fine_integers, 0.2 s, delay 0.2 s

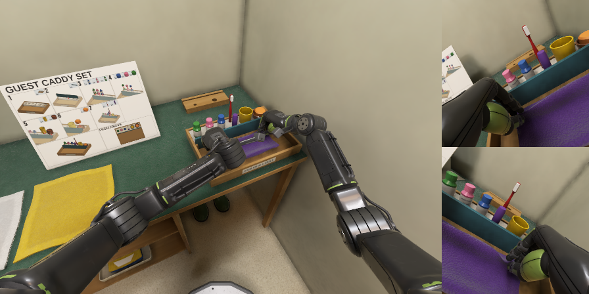R 667 -162 62, 24 26 -94, 85 40 33, 0, tips 14 37 125, 23 50 126, 3 50 125, -12 47 122, -27 49 109. L 590 6 60, 33 2 -94, -86 -42 -31, 1, tips 15 -36 125, 21 -51 126, 5 -52 126, -13 -47 122, -28 -49 110. Base. Head 0 48. Camera 103 -1 601, 67 0 -75, 0 -100 0
66688,-16244,6152,15919,25716,5383,0,1357,3692,12489,2260,4982,12556,319,4996,12529,-1209,4664,12177,-2741,4914,10939,58961,600,6014,-24572,15748,-4065,86,1526,-3595,12515,2120,-5146,12599,469,-5216,12622,-1264,-4656,12188,-2805,-4889,10956,0,0,0,-7,8393

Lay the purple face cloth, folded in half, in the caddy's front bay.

66963,-16128,5715,15487,25441,6003,0,1777,5934,11644,1926,3714,12065,455,4451,12258,-1207,4726,12172,-2744,4985,10937,59121,742,5445,-24115,15431,-4434,0,1731,-5915,11657,1959,-3781,12049,440,-4564,12253,-1262,-4643,12184,-2792,-4933,10954,0,-1,-2,-1,8391
